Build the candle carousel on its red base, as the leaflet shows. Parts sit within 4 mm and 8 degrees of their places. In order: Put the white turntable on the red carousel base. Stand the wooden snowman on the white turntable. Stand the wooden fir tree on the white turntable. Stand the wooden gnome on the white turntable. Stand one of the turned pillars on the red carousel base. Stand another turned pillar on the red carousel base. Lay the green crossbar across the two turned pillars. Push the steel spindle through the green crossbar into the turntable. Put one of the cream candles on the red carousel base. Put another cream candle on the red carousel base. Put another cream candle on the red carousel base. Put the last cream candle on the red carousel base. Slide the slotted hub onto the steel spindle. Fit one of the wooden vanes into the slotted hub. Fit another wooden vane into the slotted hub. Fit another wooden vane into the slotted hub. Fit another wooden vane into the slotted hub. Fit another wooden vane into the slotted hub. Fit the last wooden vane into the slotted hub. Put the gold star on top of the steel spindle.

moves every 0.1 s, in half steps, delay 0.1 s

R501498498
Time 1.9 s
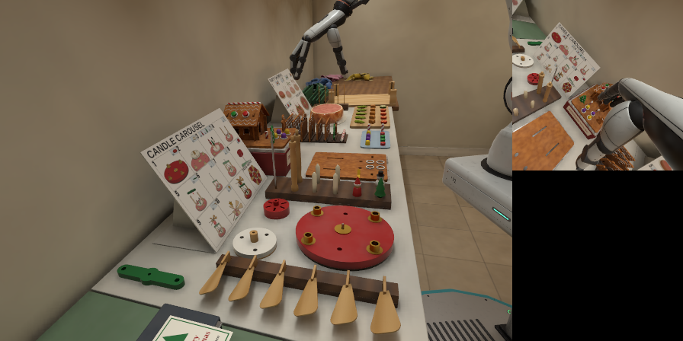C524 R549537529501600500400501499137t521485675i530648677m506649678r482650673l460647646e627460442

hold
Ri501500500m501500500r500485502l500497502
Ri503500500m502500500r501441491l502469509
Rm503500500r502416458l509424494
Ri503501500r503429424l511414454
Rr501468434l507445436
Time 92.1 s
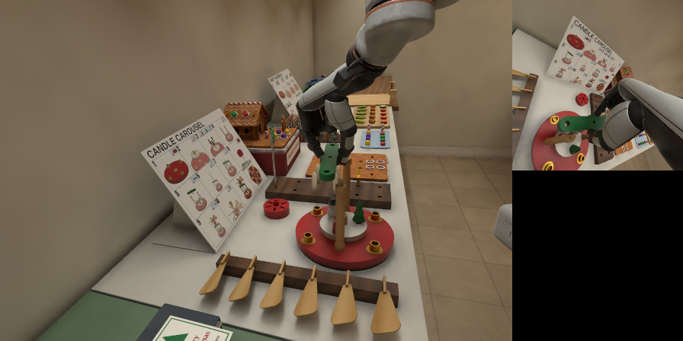C524 R531561405514598514438497578021t520536677i522593678m509564589r486561580l469560572e639453352

R537502521501504498500
R521508513
R511510505t501514497i501487497
R504510502t501509498i500492498r499501499
R500508500t501507498i500493498
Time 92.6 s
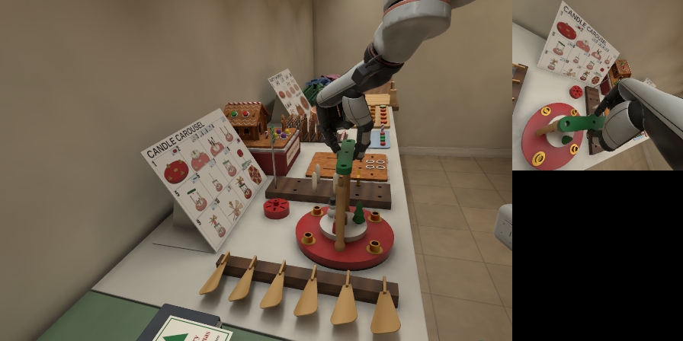C524 R538563409515598514439498579021t520536677i522593678m509564589r486561580l469560572e642453351

Rt501507499r500501500l501500501
Rm500500501r500500501
Rl501499501
hold
hold
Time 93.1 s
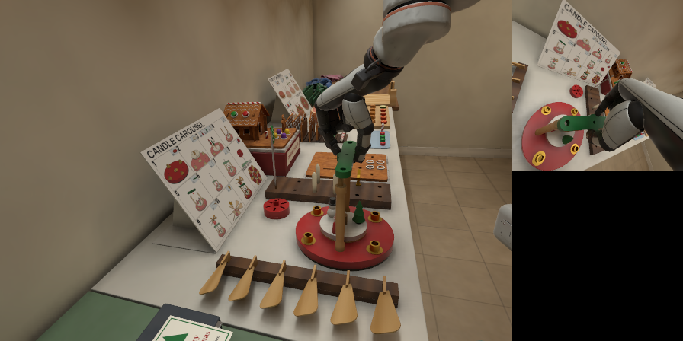C524 R538564409515598515439498579022t520535677i521593678m509564590r486561580l469559573e641453351

hold
hold
R499500502
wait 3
R497500501
R495502502500498500500
hold
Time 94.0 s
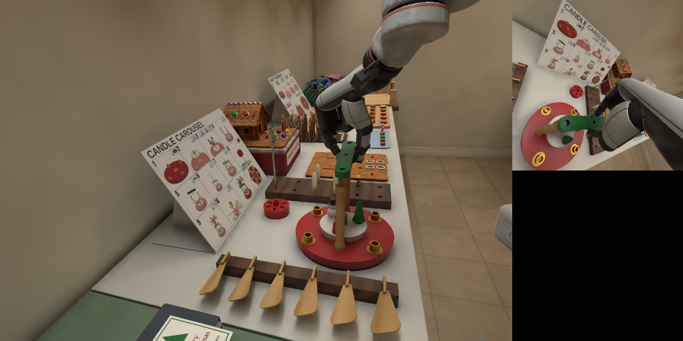C524 R537564409515598515439498579022t521535677i521593678m509564590r486561580l469559573e640453352

R497502501499498502500
R498504499
R500508500
R502508501
R502508501
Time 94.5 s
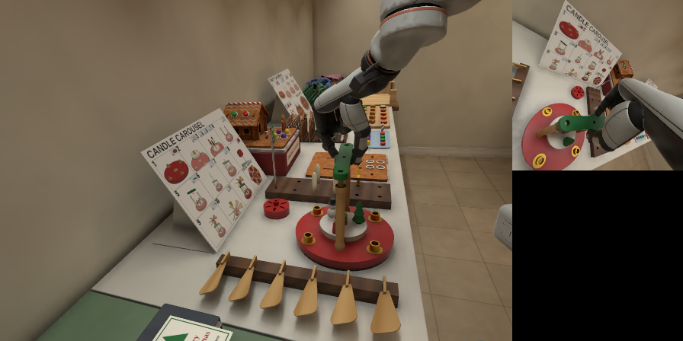C524 R537566409514598514438498578022t521535677i521593678m509564590r486561580l469559573e639453352

hold
R500502500
hold
hold
hold
R501502498
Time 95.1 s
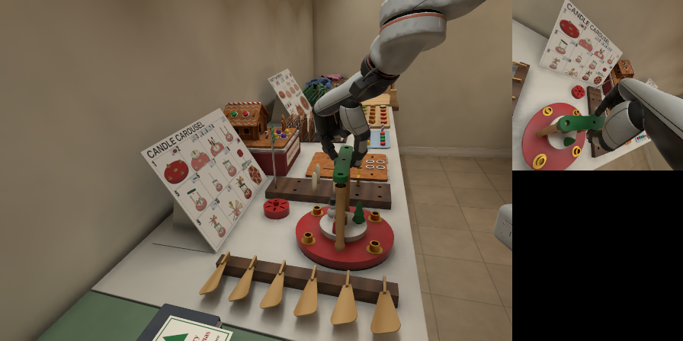C524 R537567409514598514438498578022t521535677i521593678m509564590r486561580l469559573e639453352

R501506498
R502510501
R502512501
R500510500
R500506500t500506499i501494499
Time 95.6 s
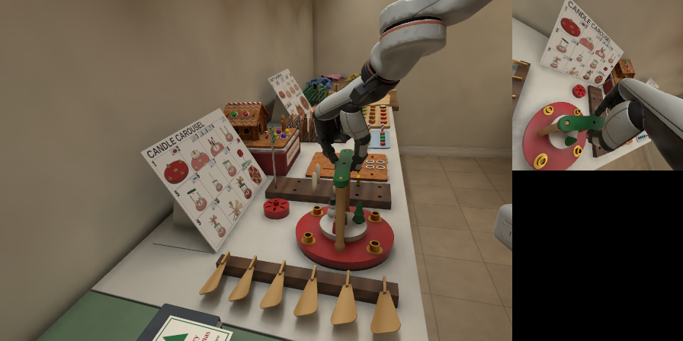C524 R537569409514598514438498578022t521535677i521593678m509564590r486561580l469559573e637453352

Rt500502500i500498500
Rt500499500i500501500
Rt500499500i500501500
Rt500498500i500502500
Rt500498500i500502500
Rt500495500i500506500m500499502r500499502l500499502
Rt501496500i500506500m500500503r500497505l501498505
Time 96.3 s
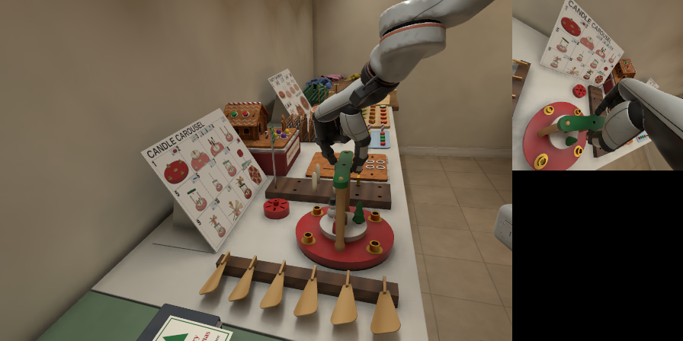C524 R537570409514598514438498578028t520532677i521597678m509564590r486560581l469559573e637453352

Rt501498500i500505500m500498509r500496506l500498504
Rm500500508r501496506l502497505
Rm500500509r500499507l501497504
Rm500500503r500501505l501498504
R500498500m500500503r499501505
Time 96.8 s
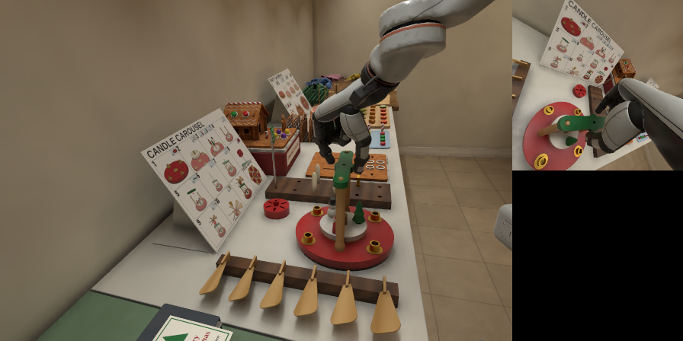C524 R537570409514598514438498578032t521530677i521603678m509563601r486556591l470554581e637453352

R500488500m500500503l501501502
R500472500r500500502l501501502
R503456499
R503450499m500499502l500501502
R500458500
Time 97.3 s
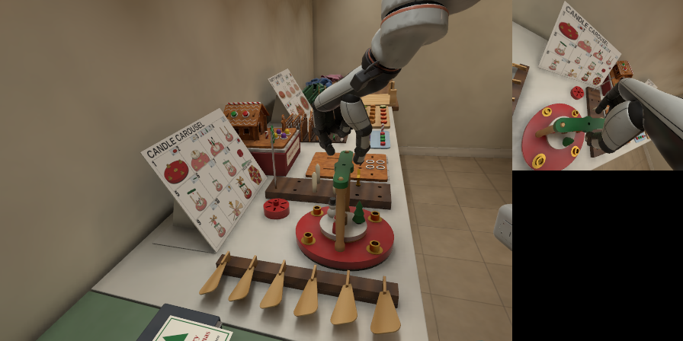C524 R537561409514598515438497578032t521530677i521603678m509562605r486557594l470555584e642453351

R500470500
R500484500
hold
hold
hold
Rt500499500i500502500m499500501
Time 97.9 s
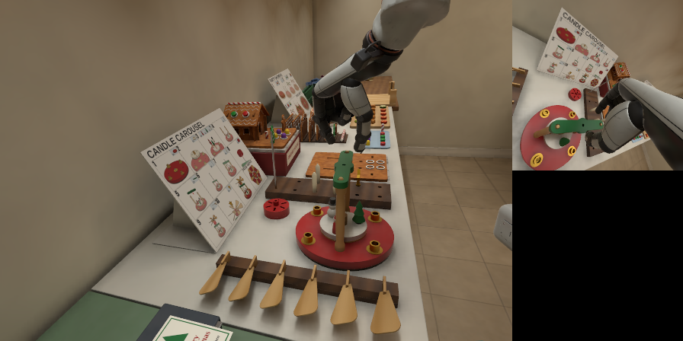C524 R537557409514598514438497579031t521530677i521603678m509561606r486557594l470556585e644453351

Rt500490502i501513502m499501512
Rt500474502i505527502m497520548
Rt500462499i510537499m497561567
Rt501468497i507527498m498580554
Rt501479496i507515498m503558523
Ri504508498m503530502
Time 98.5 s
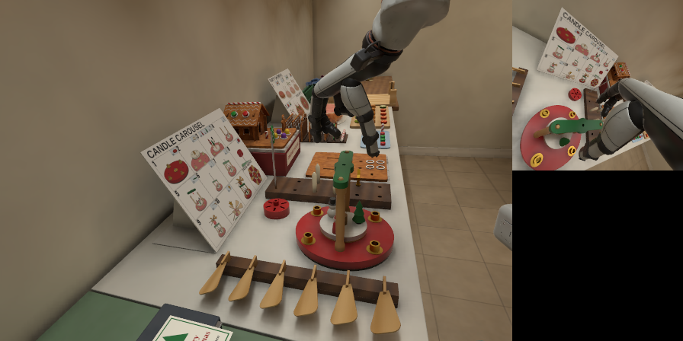C524 R537557409514598514438498579125t521490677i530643678m506629678r486557594l470556585e644453351

Rt500496499m502513500
hold
B499499500
B493495500
B483487500
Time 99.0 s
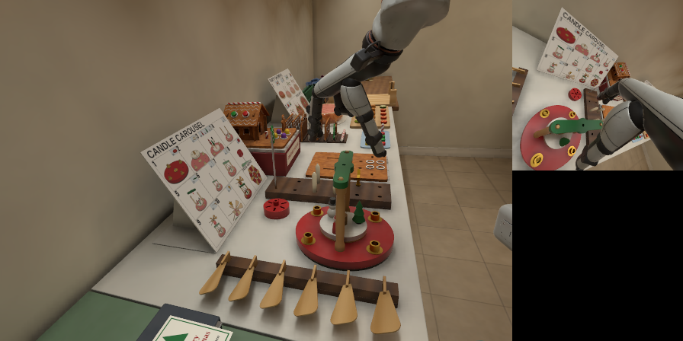C524 R537557409514598515438497579137t522484675i534647678m508649678r486557594l470556585e645453351

B471479500
B461472500
B455468500
B453466500
B456468500
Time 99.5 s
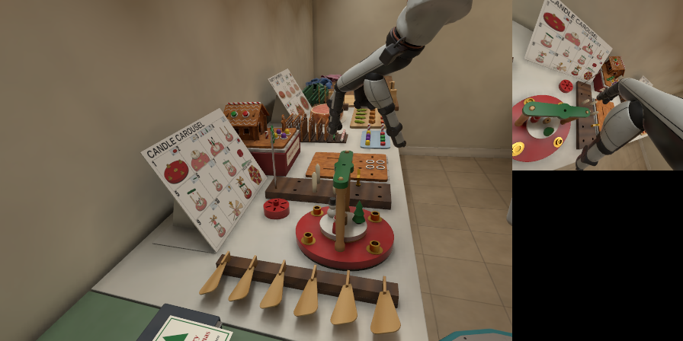C524 R556557423514598515438497579137t522484675i534647678m508649678r486557594l470556585e665453367

B461471500
B470478500
B480486500
hold
hold
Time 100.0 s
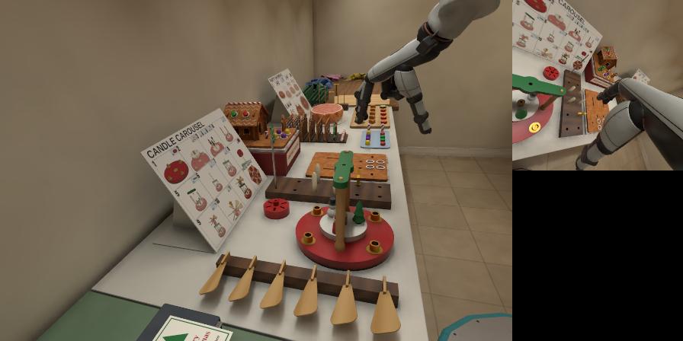C524 R573557436514598514438497578137t522484675i534647678m508649678r486557594l470556585e680453377

hold
hold
hold
R500486500t500503501i500497500m500497499
R496476503t500509501i500491500m500492499
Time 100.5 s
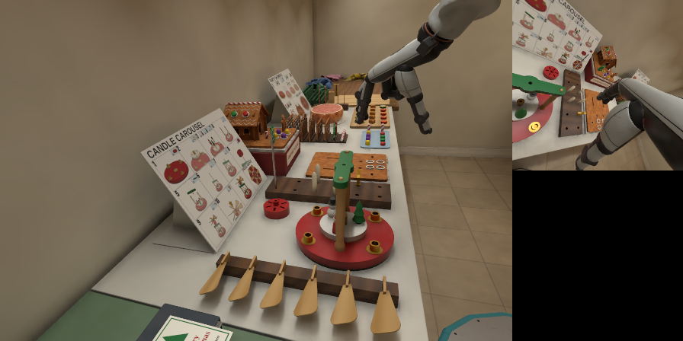C524 R572557435514598514438498579137t522484675i534646678m508649678r486557594l470556585e680453377

R485474508501500498500t500511501i500490500m500489500
R475482514502500496500t500512500m501487500
R464488518503498495500t500512500i500493499m501487500
R462494517506498492500t500513500i500489500m500488500
R462496517509496491500t500514500i500489500m500488500
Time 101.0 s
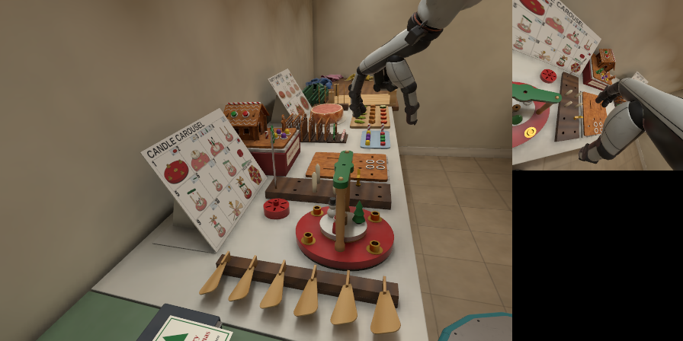C524 R566552438517597516438498578108t522502676i533632678m509630678r486557594l470556585e672453379

R462498517510496489500t500513500i500488500m500488500
R462498517511496487500t500511500i500489500m500488500
R462500517512494486500t500510500i500489500m500488500
R461502516513494482500t500510500i500488500m500488500
R462502514516494481500t500509500i500488500m500488500
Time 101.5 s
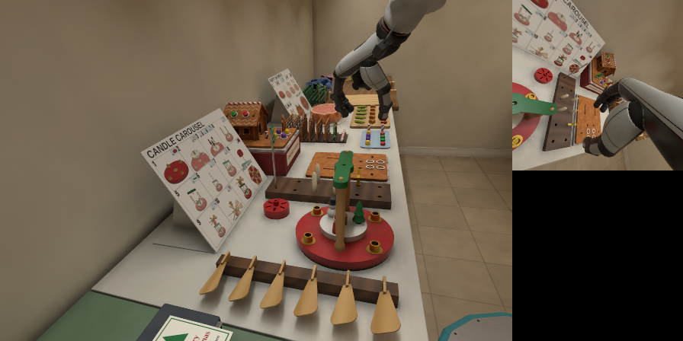C524 R556551443529592527434499575071t522520677i533613678m509612678r486557594l470556585e655454383

R462504514516494481500t500509500i500488500m500488500
R463504515518492482500t500509500i500487500m500488500
R462504517518492482500t500509500i500487500m500488500
R463504515516494481500t500510500i500488500m500490500
R463506515516494481500t500510500i500494500m500495500
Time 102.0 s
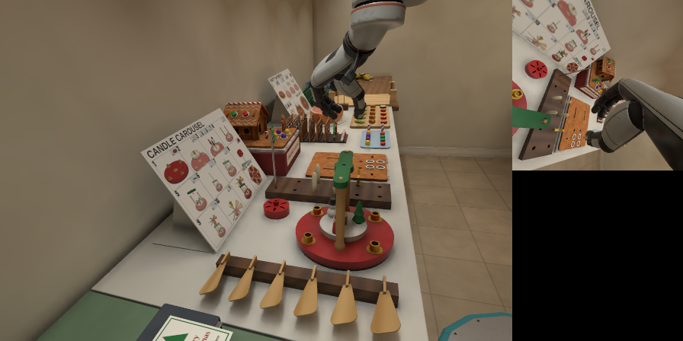C524 R545552448542580542430500571037t522534677i533593678m509592678r486557594l470556585e638459384

R463506515519492480500t500502500i500498500m500499500
R463506515521492481500t500503499i500497499m500497499r500500499l500500499
R463506515520494483500t500501500i500499500m500499500r500500499l501500500
R465508516518494482500t500504500r500501500
R465508516518492482500t499504500r500500501
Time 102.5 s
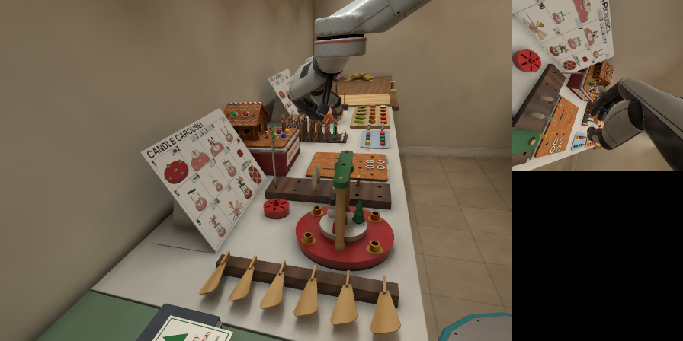C524 R535553453553563558426501567025t522541676i533587678m509587678r486557593l470556584e621468385

R465508516518492482500t500503499i500498499m500498499r500500499
R465508516520492483500t500508498i500496498m500496498r500500496l500500497
R465508516520492483500t500500501i500500499m500499500r500500499l500499500
R467508517520492483500t500503500i500499500m500499500r500500499l500500499
R467510517520492483500t501506499i499497500m500498500r500501497l500501497
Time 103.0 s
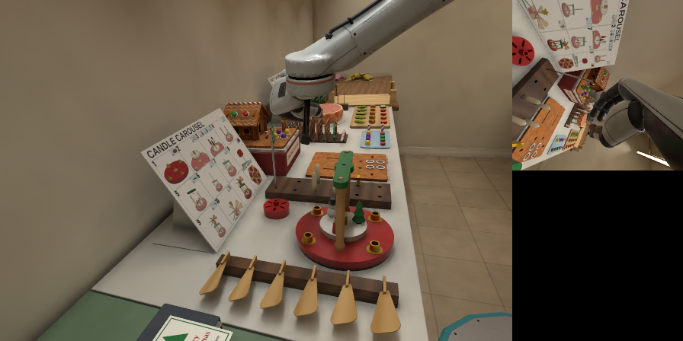C524 R525555458557542570422502563017t521547676i533585677m509585677r486557592l470555584e608479385

R465512516520494483500t500499500i500502501m500502501r500500502l500500501
R465510516521494484500
R463512520522492482500r500500503l500500502
R454516524522490482500l500500501
R445520529525490481500
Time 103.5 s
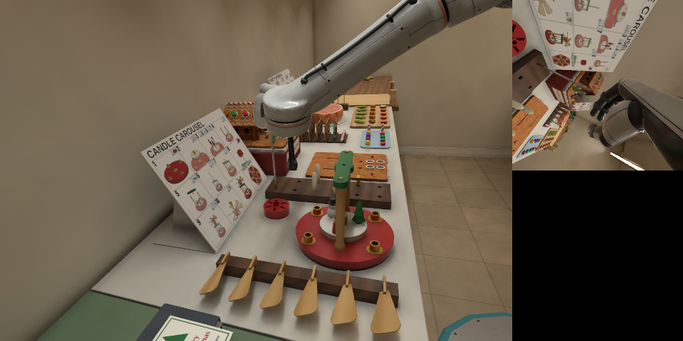C524 R514557463558518580419503558020t521546676i533587678m509587678r486557594l469556584e596494386

R445522530521492486500
R452524530514494489500
R465520521
R480518513504496497500
R490510506
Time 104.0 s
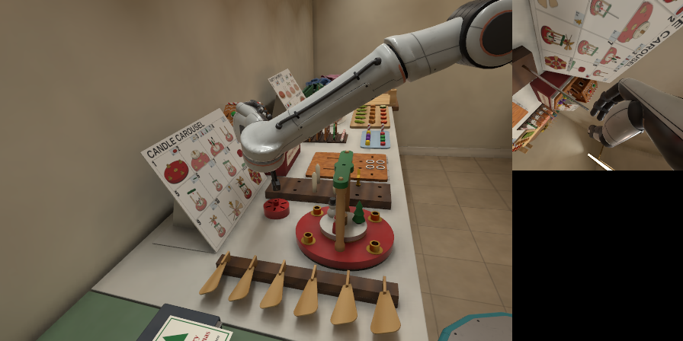C524 R501562470556501583417504556021t521546676i533588678m509588678r486557593l469555585e587513388

R497508505
hold
R502500501
hold
hold
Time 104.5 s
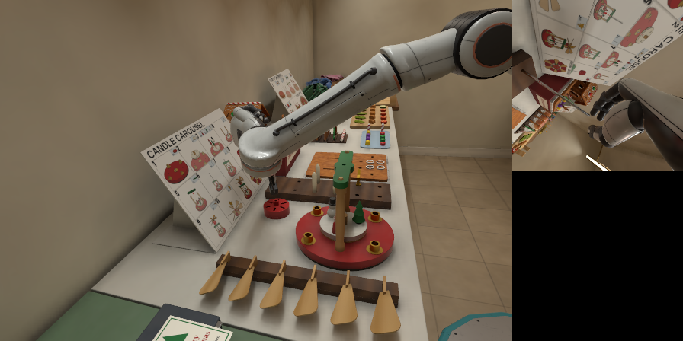C524 R500564471555500584416504555021t521546676i533588678m509588678r486557593l469555585e587514388

R503500499
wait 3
R503496499
hold
hold
R503498499
hold
hold
R502506501
R500516500
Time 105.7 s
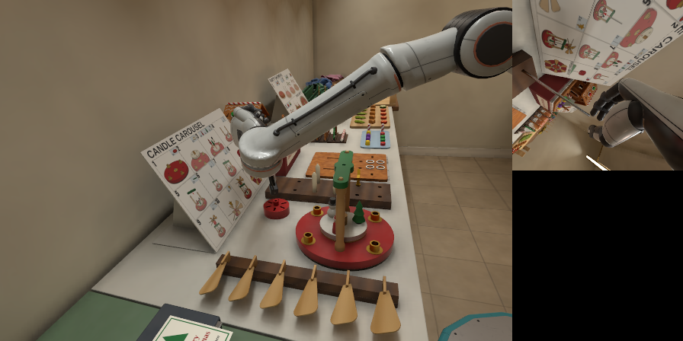C524 R500564470555500584416504555021t521546676i533588678m509588678r486557593l469555585e586514388

R500526500
R500532500498498499500
R500530500
R502526501
R502520501
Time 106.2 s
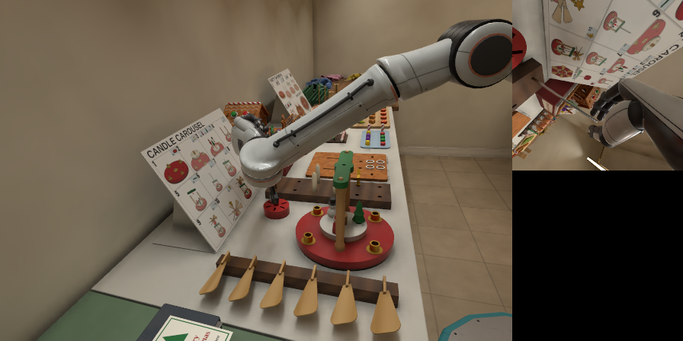C524 R499572470554501584416505554021t521546676i533588678m509588678r486557593l469555585e585519388

R502512501
R503506499500500500500
hold
hold
Rt500502500i500497500m500497500
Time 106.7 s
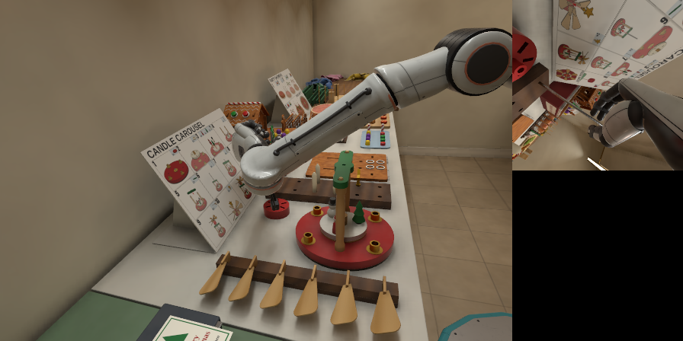C524 R499574470554501584416505554021t521546676i533588678m509588678r486557593l469555585e585520388

Rt500504500i500495500m500495500
Ri500495500m500495500
Rt500504500i500495500m500494500
Rt500503500i500495500m500495500
Rt500503501i500495500m500494500
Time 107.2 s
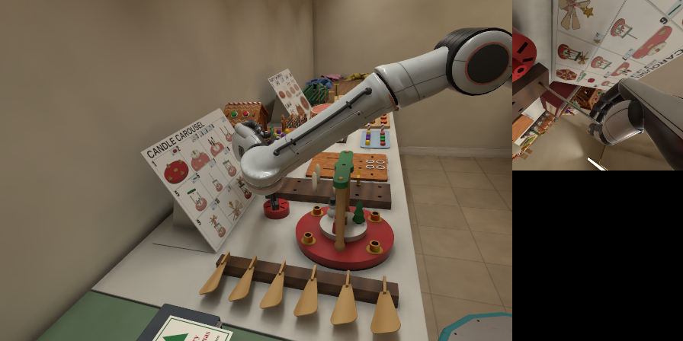C524 R499574470554501584416505554008t522551676i533581678m509580678r486557593l469555585e585520388

Rt500503501i500494500m500494500
Rt500504500i500494500m500495500
Rt500503499i500499499m500499499
Rt500507497i499498498m500498498r500500498l501501498
Rt501511496i499497498m499497497r500500496l501501496
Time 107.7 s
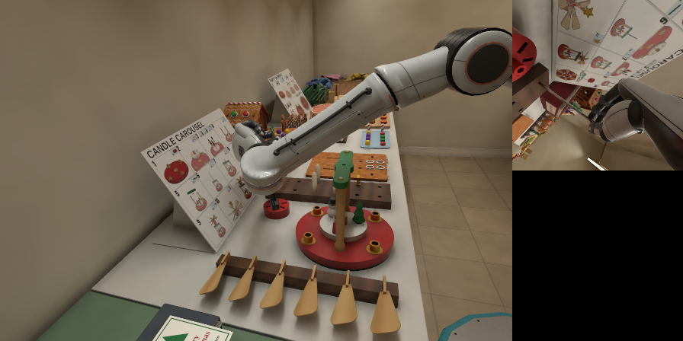C524 R499574470554501584416505554003t522552677i534577678m509576678r486557593l470555584e585520388

Rt501509497r500500496
Rt501509498i499495499m499495498r500500496l501501496
Rr500500496l501501496
Ri499495498r499500496
R502496501t501510497i499495498r499501496l500501497
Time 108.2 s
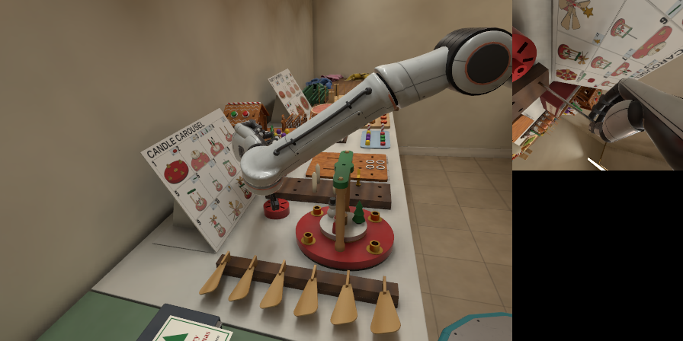C524 R499574470554501584416505554002t522553677i534577678m509576678r486557586l470557578e585520388

R502488501t501513495i498493497m500494497r500501496l500501497
R503478499r500501496l500501497
R503470499t501514496m500493497r500501496l500501497
R503466499t501514496l500501497
R504454496r499502498
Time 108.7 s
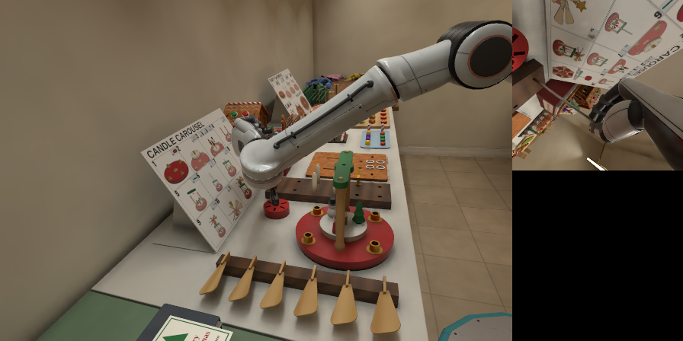C524 R499569470554501584416505554001t522554677i533576678m509576678r486558581l469559573e586516388

R511444487
R518434473
R525430459i499493498r500502499
R533428443
R539430430
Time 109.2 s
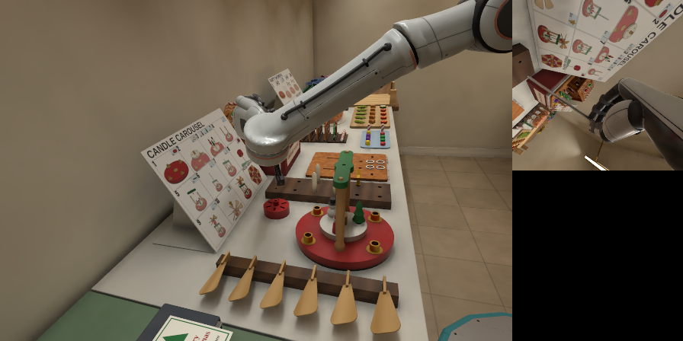C524 R505552462553501585415505553001t522554677i534576678m509576678r486561579l469559572e592500384

R546432422
R546438420
R548442417502504501500
R549446415
R550450413
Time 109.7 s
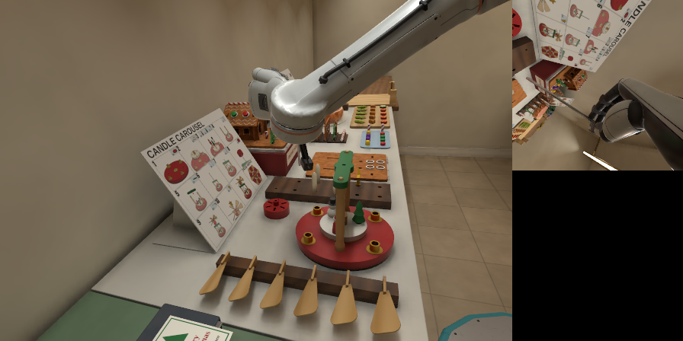C524 R517535440553501585415504553001t522554677i534576678m509576678r486561579l469559572e604482375

R550450413501504498500
R550452413
R547458419
R542466425
R538472434
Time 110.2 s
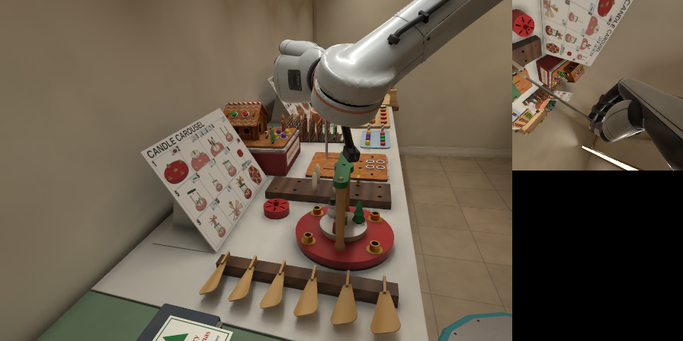C524 R531524418553500585415504553001t522554677i534576678m509576678r486561579l469559572e616472367

R530482448
R524492461
R518500473
R513506484
R508510493
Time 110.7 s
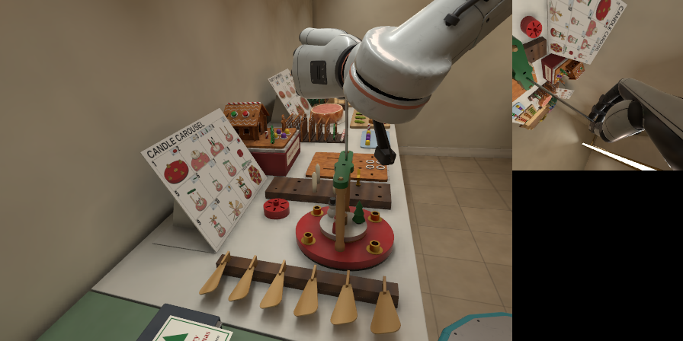C524 R537522407554500584416504554001t522554677i534576678m509576678r486561579l469559572e620471363

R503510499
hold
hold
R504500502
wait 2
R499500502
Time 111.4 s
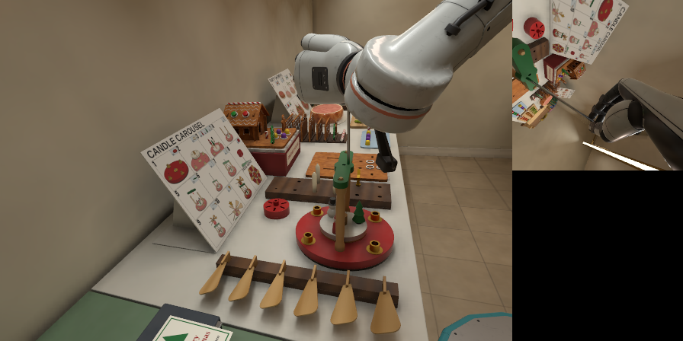C524 R537523407554500584416504554001t522554677i534576678m509576678r486561579l469559572e619471363

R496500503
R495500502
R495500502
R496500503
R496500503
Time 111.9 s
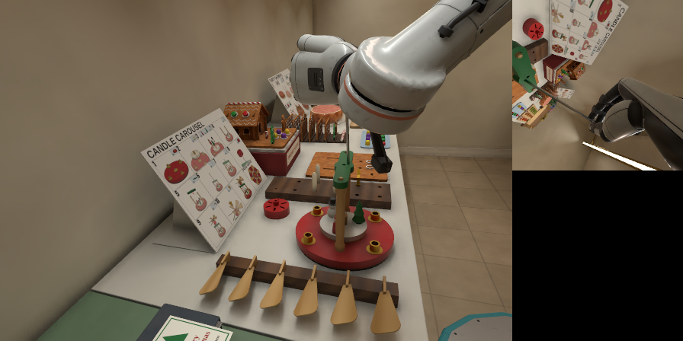C524 R535524407554500584416504554001t521554677i533576678m509576678r486561579l469559572e617472363

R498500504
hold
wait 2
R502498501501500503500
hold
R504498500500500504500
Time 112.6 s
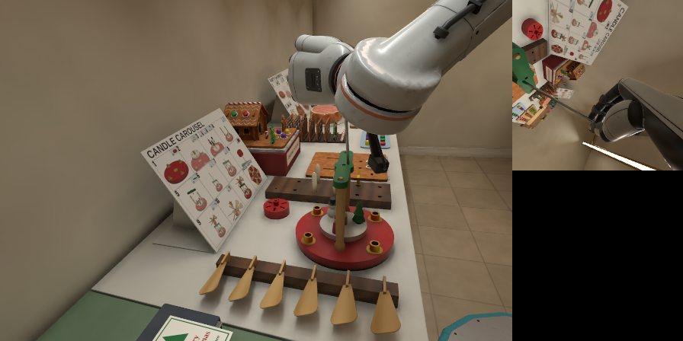C524 R534524407554500584416503554001t521554677i533575678m509576678r486561579l469559572e617473363

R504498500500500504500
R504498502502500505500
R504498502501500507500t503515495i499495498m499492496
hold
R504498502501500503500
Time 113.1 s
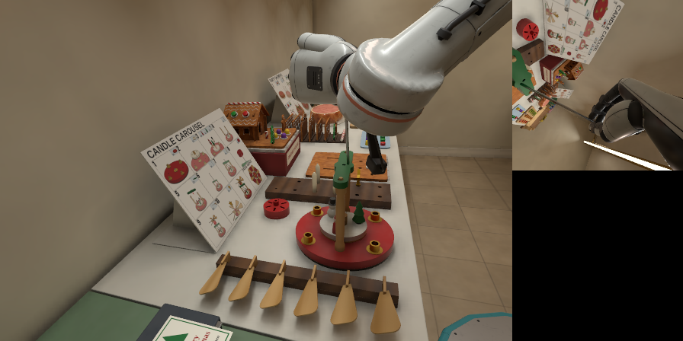C524 R535523407554502584416499554001t521554677i533575678m509576678r486561579l469559572e617472363

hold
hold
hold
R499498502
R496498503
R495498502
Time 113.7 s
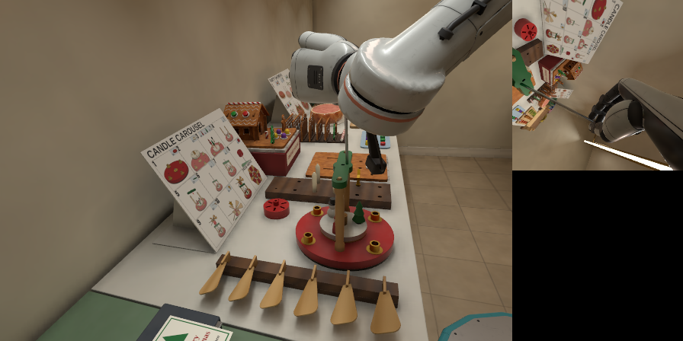C524 R534523407554502584416498554001t521554677i534575678m509576678r486561579l469559572e617473363

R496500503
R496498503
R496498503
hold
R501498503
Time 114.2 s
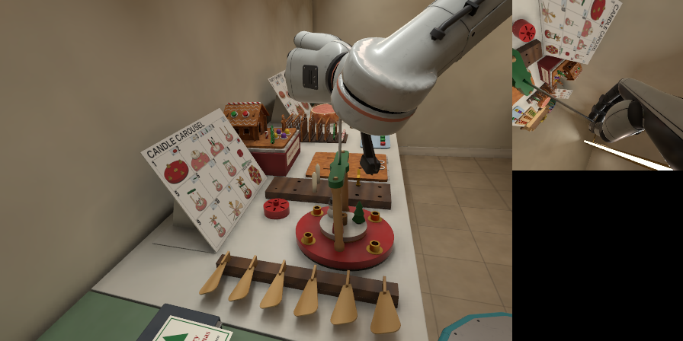C524 R533523407554502584416498554001t522554676i534576678m509576678r486561579l469559572e616473363

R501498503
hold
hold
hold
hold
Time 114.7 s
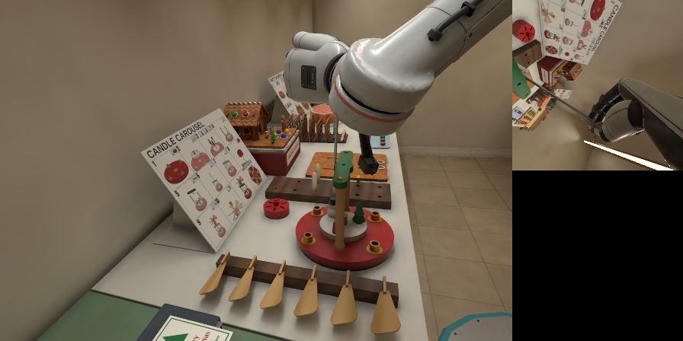C524 R532523407554502584416498554001t522554676i534576678m509576678r486561579l469559572e616474363

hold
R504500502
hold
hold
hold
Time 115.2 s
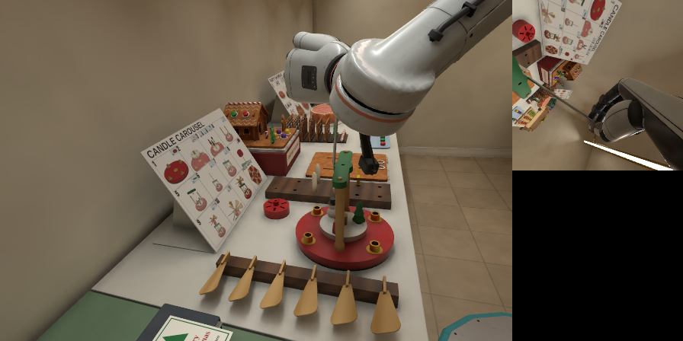C524 R533523407554502584416498554001t522554676i534576678m509576678r486561579l469559572e616473363

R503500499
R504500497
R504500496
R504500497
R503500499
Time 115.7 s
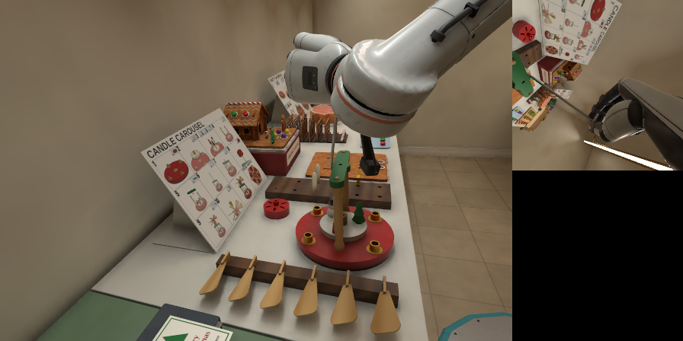C524 R533524406554502584416498554001t522554677i534577678m509575678r486561579l469559572e616474362

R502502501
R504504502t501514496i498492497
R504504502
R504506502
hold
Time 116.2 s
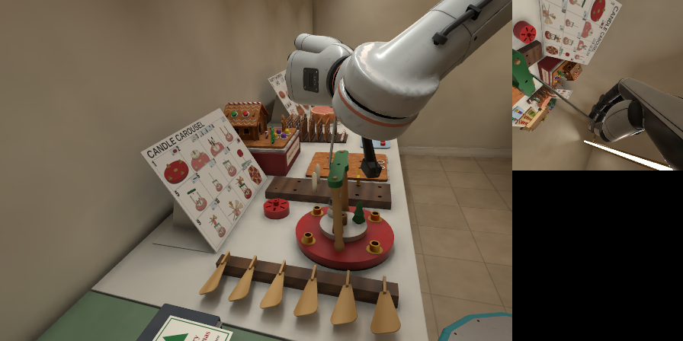C524 R533524406554502584416498554001t522553677i534577678m509574678r486561579l469559572e616474362

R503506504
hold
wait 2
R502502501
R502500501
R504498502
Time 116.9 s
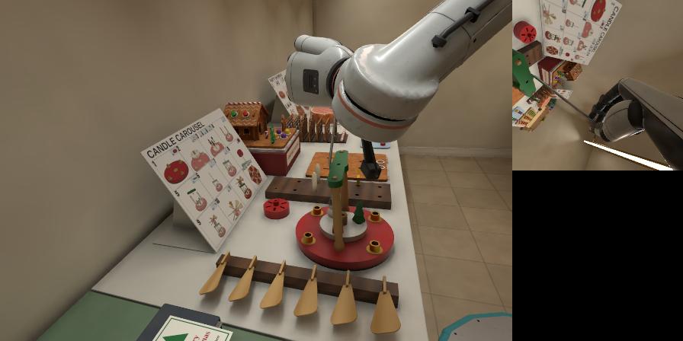C524 R533524406554502584416498554001t521553677i533577678m509574677r486561579l469559572e615474362

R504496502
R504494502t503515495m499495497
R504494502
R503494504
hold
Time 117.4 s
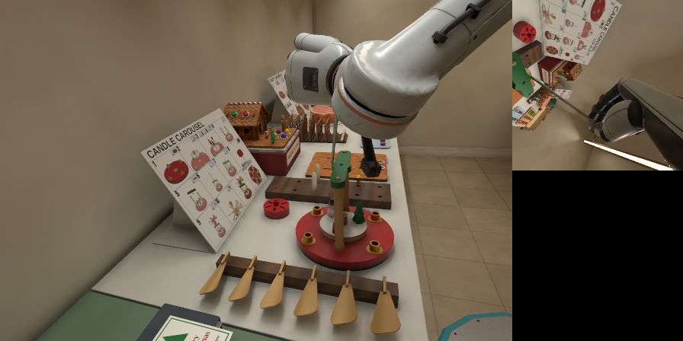C524 R533524406554502584416498554001t521554677i534577678m509575678r486561579l469559572e616474362

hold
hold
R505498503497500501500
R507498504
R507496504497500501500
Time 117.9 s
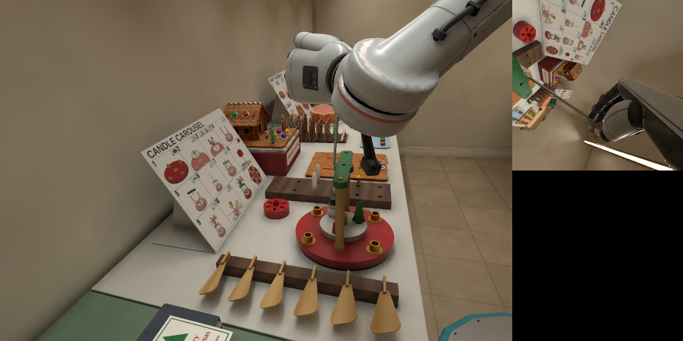C524 R533523406554503584416498554001t521554677i534577678m508576678r486561579l469559572e617473363

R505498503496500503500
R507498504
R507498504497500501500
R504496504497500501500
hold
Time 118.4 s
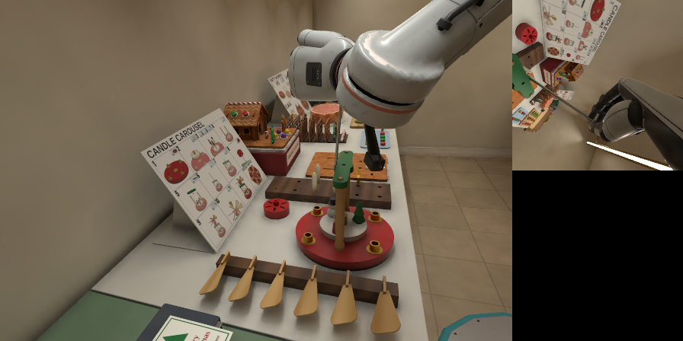C524 R534523407554505584416499554001t521554677i534577678m508576678r486561579l469559572e618472363

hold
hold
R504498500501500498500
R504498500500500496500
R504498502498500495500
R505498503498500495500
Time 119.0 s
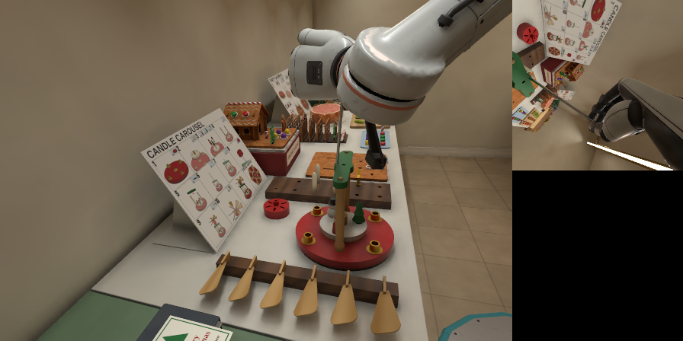C524 R535523407554505584416501554001t521554677i534577678m508576678r486561579l469559572e618472363

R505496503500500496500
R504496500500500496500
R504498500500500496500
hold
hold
